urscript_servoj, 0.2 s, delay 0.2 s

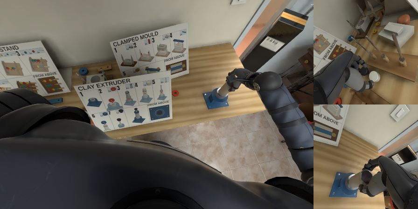R joints 23 42 -37 106 29 -65 31, 538 -223 181, 0 1 -100, 98 18 0, 38, tips 13 19 124, 24 73 126, 6 73 125, -10 42 56, -22 42 51. L joints -43 33 57 62 95 -69 -93, 91 656 66, 1 0 -100, -98 20 -1, 28, tips 15 -17 125, 15 -76 126, 6 -43 75, -10 -40 66, -21 -39 59. Torso joints 893. Base. Head 18 68. Camera 103 17 758, 36 12 -93, 31 -95 0
servoj([0.4073, 0.7289, -0.6433, 1.8464, 0.5102, -1.1361, 0.5375]) # right
rq_move(153) # right
set_thumb([0.013, 0.019, 0.124]) # right
set_index([0.024, 0.073, 0.126]) # right
set_middle([0.006, 0.073, 0.125]) # right
set_ring([-0.010, 0.042, 0.056]) # right
set_little([-0.022, 0.042, 0.051]) # right
servoj([-0.7445, 0.5687, 1.0024, 1.0889, 1.6650, -1.2055, -1.6276]) # left
rq_move(180) # left
set_thumb([0.015, -0.017, 0.125]) # left
set_index([0.015, -0.076, 0.126]) # left
set_middle([0.006, -0.043, 0.075]) # left
set_ring([-0.010, -0.040, 0.066]) # left
set_little([-0.021, -0.039, 0.059]) # left
set_torso([0.893])
set_base([0.000, 0.000, 0.0000])
set_head([0.3145, 1.1873])

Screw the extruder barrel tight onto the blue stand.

servoj([0.4000, 0.4207, -0.5973, 1.8046, -0.0362, -1.6669, 1.1765]) # right
rq_move(191) # right
set_thumb([0.019, 0.043, 0.118]) # right
set_index([0.022, 0.063, 0.123]) # right
set_middle([0.006, 0.062, 0.122]) # right
set_ring([-0.011, 0.042, 0.056]) # right
set_little([-0.021, 0.042, 0.051]) # right
servoj([-0.7437, 0.5695, 1.0015, 1.0879, 1.6646, -1.2054, -1.6271]) # left
rq_move(179) # left
set_thumb([0.015, -0.016, 0.125]) # left
set_index([0.015, -0.077, 0.126]) # left
set_middle([0.006, -0.044, 0.075]) # left
set_little([-0.022, -0.039, 0.060]) # left
set_base([0.000, 0.000, 0.0004])
